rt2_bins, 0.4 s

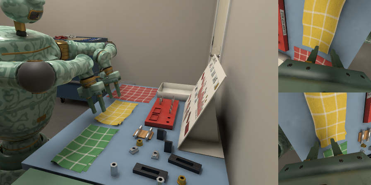R 456 35 48, 30 0 -95, 95 1 30, 39. L 454 221 49, 31 0 -95, -95 0 -31, 40. Base. Camera 844 -659 430, -26 90 -36, 96 29 2

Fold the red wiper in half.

0 144 128 144 129 157 128 148 143 128 144 127 157 128 148 128 128 128
